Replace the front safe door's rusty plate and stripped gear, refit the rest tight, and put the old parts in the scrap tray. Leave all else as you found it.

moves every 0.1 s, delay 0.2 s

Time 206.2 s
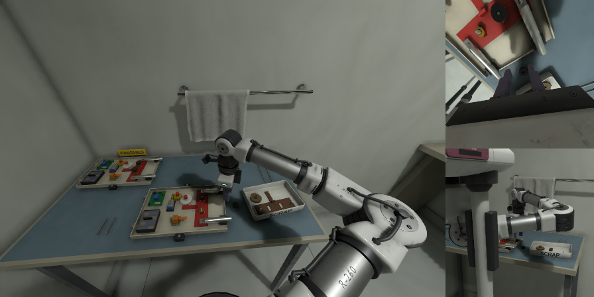C534 R504619346499600500514500599034e576573293

R511519498500483500500
R507522499
R503515500500499500500
hold
hold
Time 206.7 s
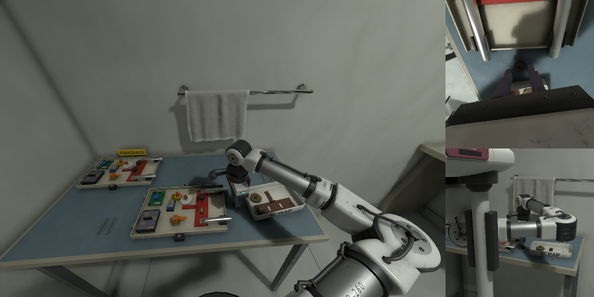C534 R511628345500600500475500597034e580581286

hold
R500500500
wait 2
R500505500
R500510500
R500512500
R500511500
hold
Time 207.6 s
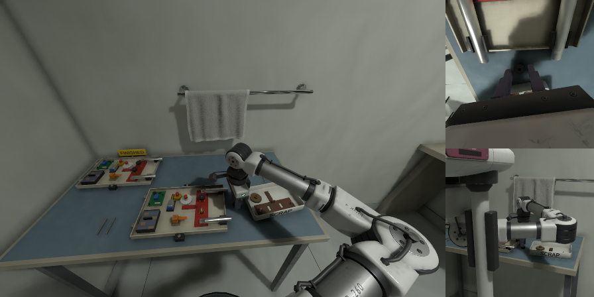C534 R511631345500600500475500597034e580583286

R500502500
hold
R500500500499500500478
hold
hold
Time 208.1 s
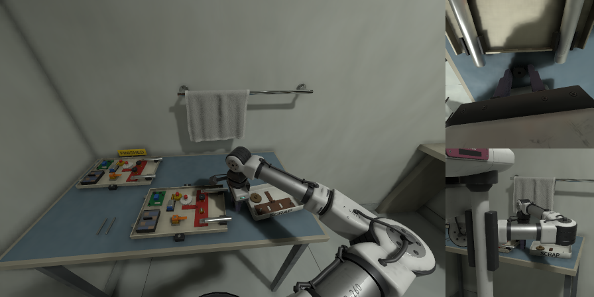C534 R511633345500600500475500597034e580584286

hold
hold
hold
hold
hold
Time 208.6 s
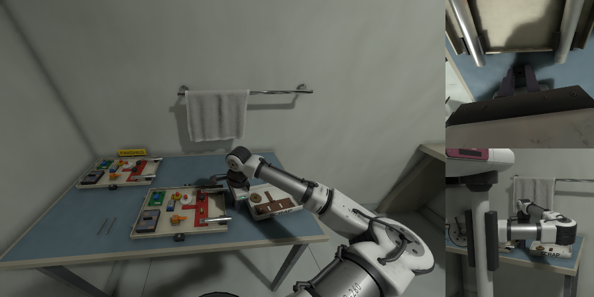C534 R511633345500600499475501597023e580584286

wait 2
R500488500
R499475500
R496467499e497480504
R492467498500496500500e496468503
R488476496500480500500e495471504
R483486495500462500500e494487509
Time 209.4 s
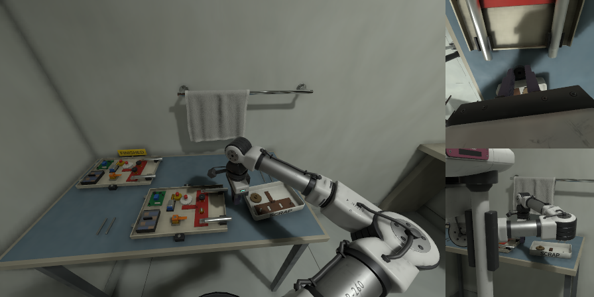C534 R510623345500600500474500597023e579580287

R477494494500449500500e492503516
R472497493500444500500e489503520
R469500492499442500500e488492519
R468500491499441501500e486493520
R468500491500441501500e485502522
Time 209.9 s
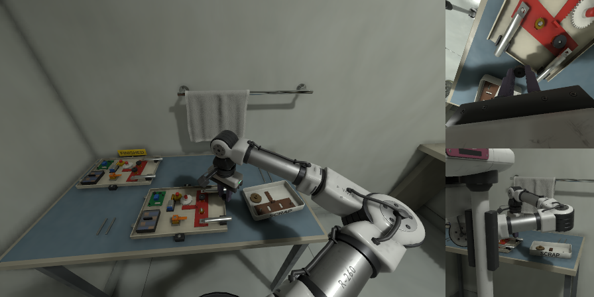C534 R499617341500600500413500550023e575574293

R468501491500442501500e483511525
R471503492500443500500e484514524
R476505494499447500500e485513521
R483508496499463500500
R489511497500482500500
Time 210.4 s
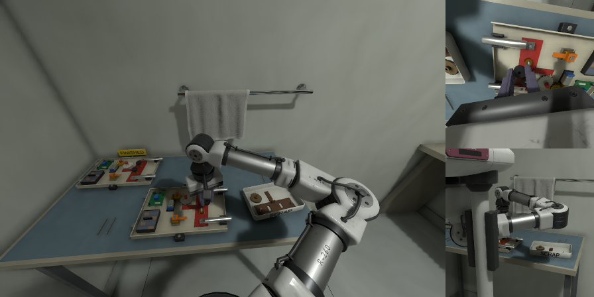C534 R483618337500600500414500449023e567575305

R494508498500494501500
hold
R500500500500500500500
hold
hold
hold
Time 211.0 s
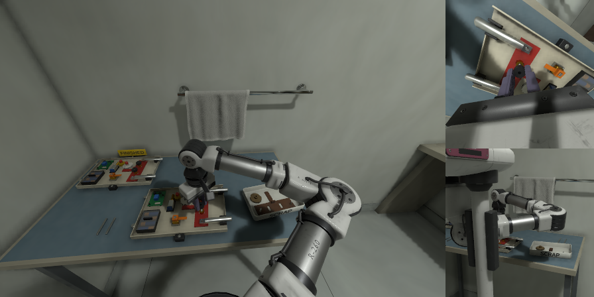C534 R478622336500600500429500429023e564579309

hold
R500502500
R500505499
R500507499
R500507500
R500507500
R500507500
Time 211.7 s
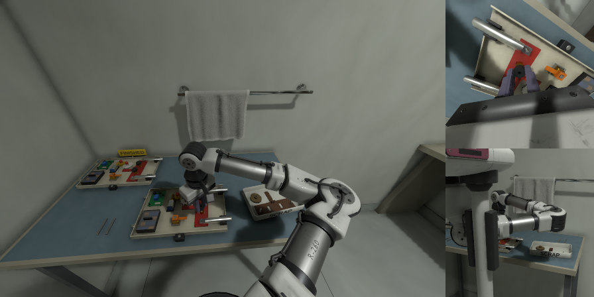C534 R478624336500600500429500429023e564580309

R500505500
hold
hold
R500502500500524500500e500494499
R500502499500549500500
R500502499500561500500e502488497
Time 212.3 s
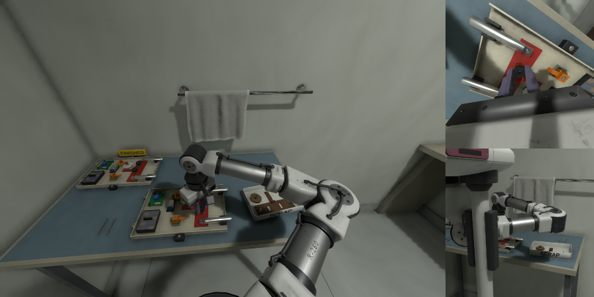C534 R478626336500600500429500429023e564581309

R500502499500562500500
R500502499500563500500e500485497
R500502499500563500500
R500502499500563500500
R500502499500563499500e499485498
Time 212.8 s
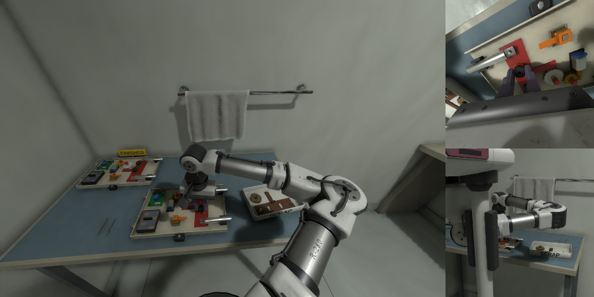C534 R478626336500600500401500510023e565575308

R500502499500562499500
R500502499500562500500e498484497
R500502499500563500500e498482496
R500502499500563500500
R500502499500563500500e497482496
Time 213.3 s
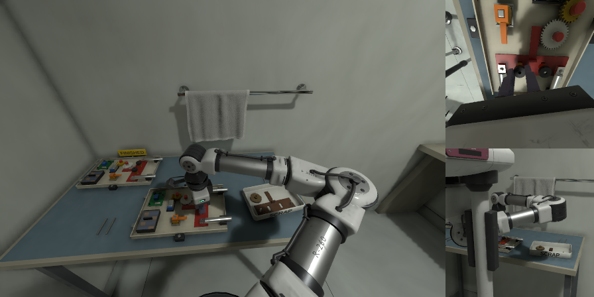C534 R478626336500600500477500597023e564568306

R500502499500562500500
R500502499500562500500e496479495
R500502499500563500500e498489497
R500502499500563499500e499499501
R500502499500563499500
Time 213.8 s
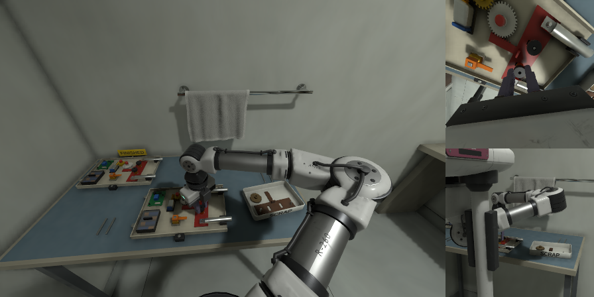C534 R478626336500600500577500564023e563558304

R500502499500562499500e500502501
R500502499501562499500
R500502499500563499500e501500500
R500502499500563500500e500503501
R500502499500563500500
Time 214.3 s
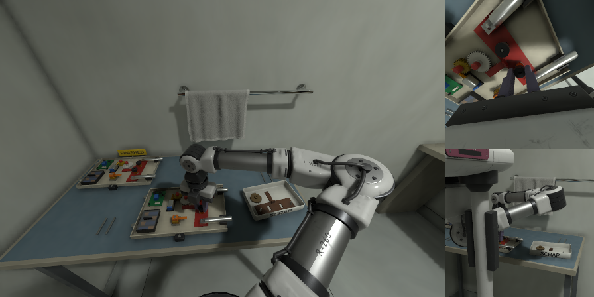C534 R478625336500600500595500469022e563557304

R500502499500558500510
R500502499500538499507
hold
R500502500500503500500
hold
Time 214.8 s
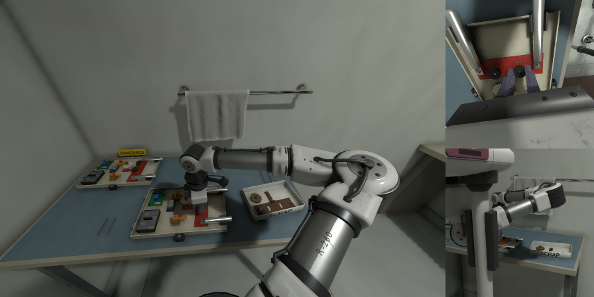C534 R478626336500600500515500401023e562554303

hold
hold
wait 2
R500500500500475500500e501507502
R500500500499450500500
R500500500499439500500e504519505
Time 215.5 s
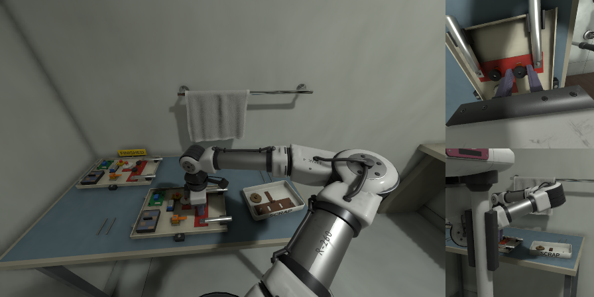C534 R478626336500600500516500401029e562554303

R500499500500439500500
R500499500500438500500e503517504
R500500500499438500500
R500500500499438500500e501516504
R500501500499438500500
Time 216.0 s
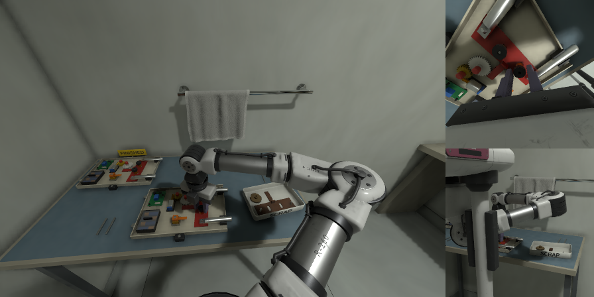C534 R479626336500600500595500469029e564563305

R500500500500438500500e501515503
R499500500500438500500
R500500500500438500500e499512503
R500500500499438500500
R500500500499438500500
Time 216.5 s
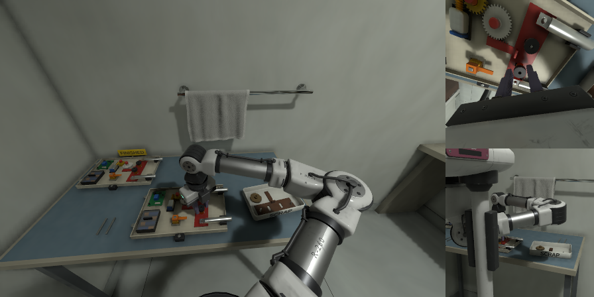C534 R478626336500600500569500572029e565572307

R500500500499438500500e499513503
R500500500500439500500
R500500500500439500500e499511502
R500500500500438500500e500508501
R500500500499438500500e500491499
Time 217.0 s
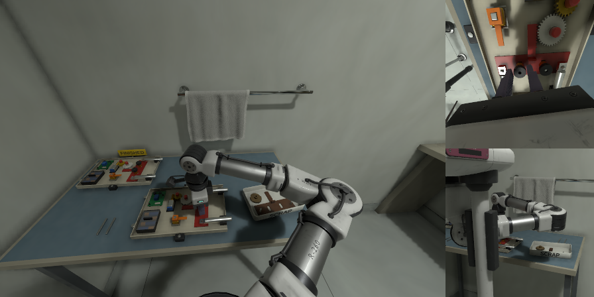C534 R478626336500600500466500594029e564579309

R500500500499438500500e500491499
R500500500500438500500
R500500500500438501500e499510501
R500499500499438500500e501494499
R500499500499438500500e500490499
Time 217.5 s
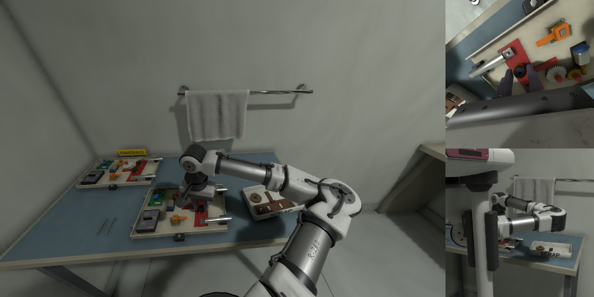C534 R479626336500600500402500521029e564580309

R500500500500442500483
R500501500500463501500
R500500500500486500500
hold
hold
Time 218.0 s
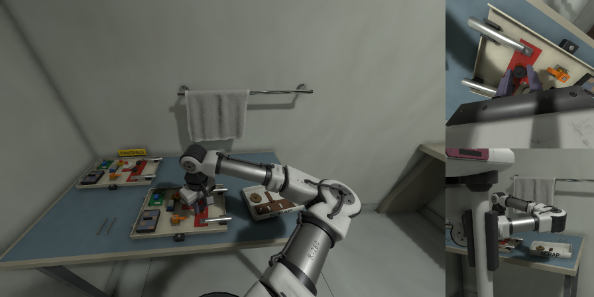C534 R478626336500600500429500429029e564580309

hold
hold
hold
R500501500500525500500e502493498
R500501500500550500500
R500501500500561500500e501486497
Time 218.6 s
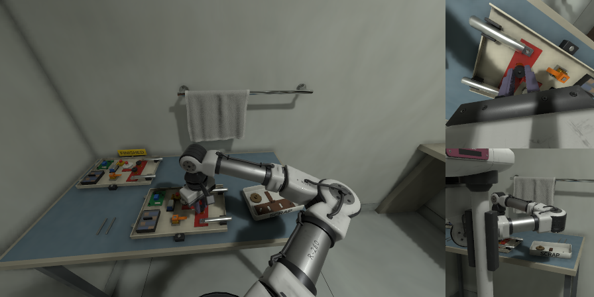C534 R478626336500600500427500431022e564580309

R500501500501561500500
R500501500501562500500e500485497
R500501500501562500500
R500501500500562500500e499484497
R500501500500562500500
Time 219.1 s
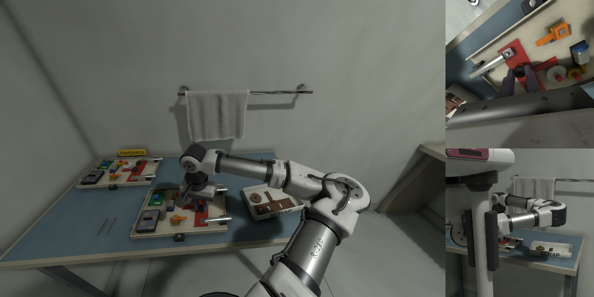C534 R478626336500600500406500533022e565574308

R500501500501562499500e499483497
R500501500500562499500
R500501499501562500500e497482496
R500501499501562500500
R500501499500562500500e496479495
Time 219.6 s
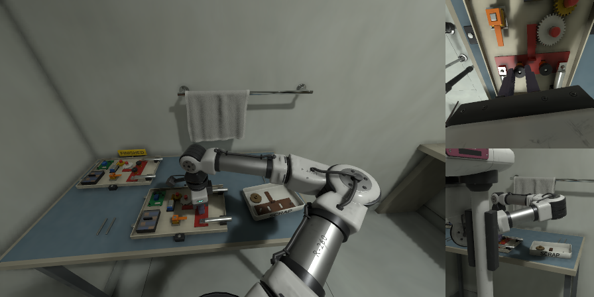C534 R478626336500600500477500597022e564566306

R500501499500562500500
R500501499500562499500e497488498
R500501499500562499500e499499501
R500501499500562500500
R500501499500561499500e500501501
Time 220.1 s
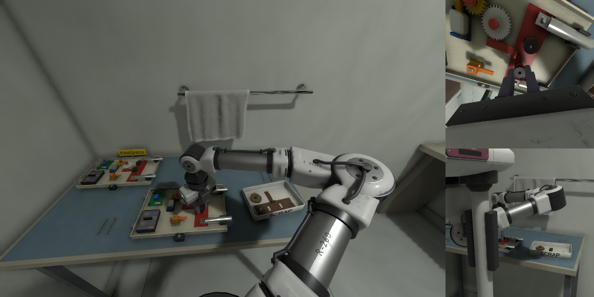C534 R478626336500600500585500553022e563557304

R500501499500561499500
R500501499500562500500e501502500
R500501499501562499500e502504501
R500501499500562499500
R500501499500562500500
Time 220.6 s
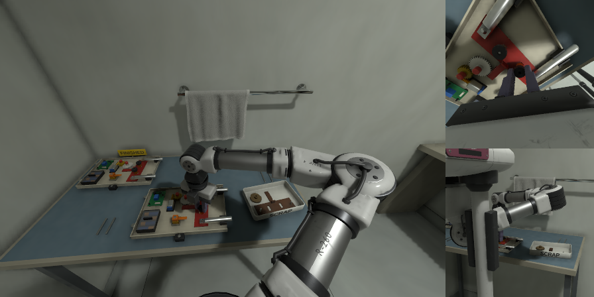C534 R478626336500600500585500447022e563557304

R500501499501558500510e500498499
R500501499500537500507
R500501499500514500500
hold
R500500500500500500500
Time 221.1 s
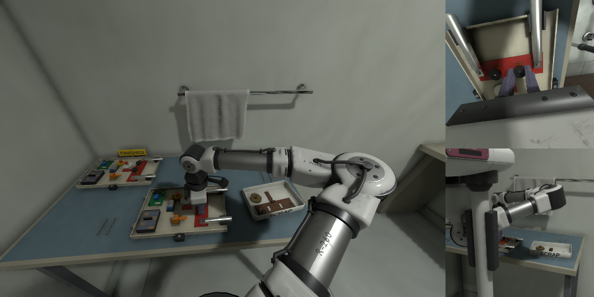C534 R478626336500600500513500401022e563556304

hold
hold
hold
R500500500500475500500
R500500500500450500500
R500500500499439500500e504521505
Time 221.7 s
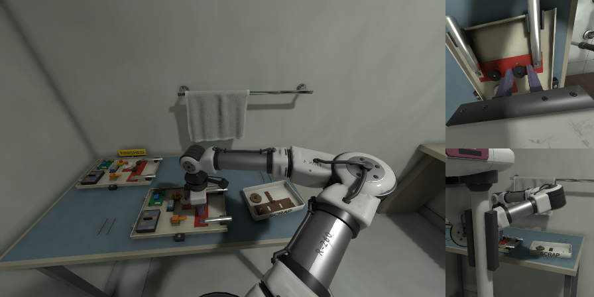C534 R479626336500600500512500401029e563556304

R500500501499438500500
R499500500500438500500e501518505
R499501500500438500500e501515504
R500500500500438500500
R500500500499438500500e501514503
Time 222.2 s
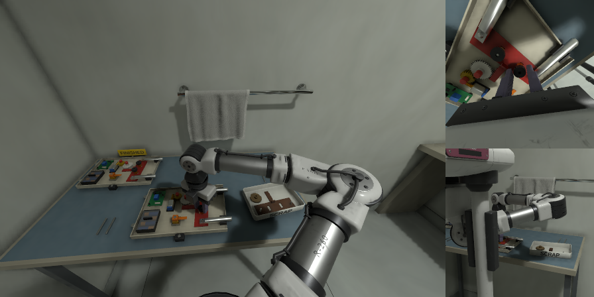C534 R478626336500600500586500448029e564566306

R500500500499438500500
R500500500500439500500
R500500500500439500500e501513502
R500500500499438500500
R500500500499438500500e498510503
